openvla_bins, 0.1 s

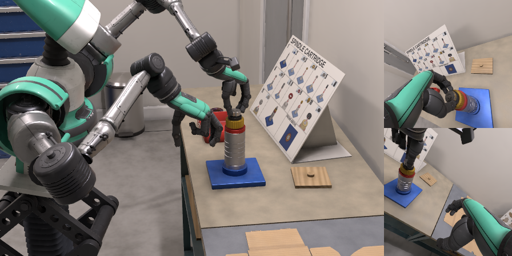R 8 30 1536, 2 91 41, 100 -5 6, 67, tips 15 6 125, 24 87 126, 6 87 126, -10 40 66, -21 39 60. L 118 -52 1745, 3 91 41, -76 28 -58, 23, tips 16 -27 124, 25 -64 125, 7 -66 125, -10 -41 58, -21 -40 52. Camera 875, -2 -91 -41

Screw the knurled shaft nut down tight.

128 128 128 128 128 128 178 128 128 128 128 128 128 128 128 128 128 128 128 128 128 128 128 129 128 129 168 146 21 128 128 128 128 128 128 128 128 128 128 128 128 128 128 128
